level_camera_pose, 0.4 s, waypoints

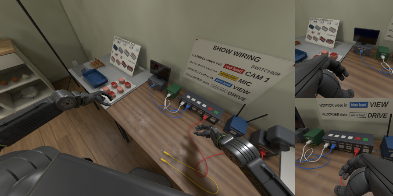R 264 510 208, -57 76 31, 67 23 70, 20, tips 13 23 104, 20 56 105, 6 56 106, -8 34 55, -18 32 50. L -212 432 345, 65 76 -3, 1 -4 -100, 27, tips 12 -19 105, 20 -59 105, 5 -59 105, -8 -34 55, -18 -33 50. Base. Camera 637, 0 76 65, 100 0 0
R566628302443576531567523570020t500500500i500500500m500500500r500500500l500500500 L447608336565576497501496400027t500500500i500500500m500500500r500500500l500500500 B500500500

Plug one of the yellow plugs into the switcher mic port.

R533626306461590520547500588021m500501500l500499500 L447608336566575498501496400027m500499500r500500499 B498500500
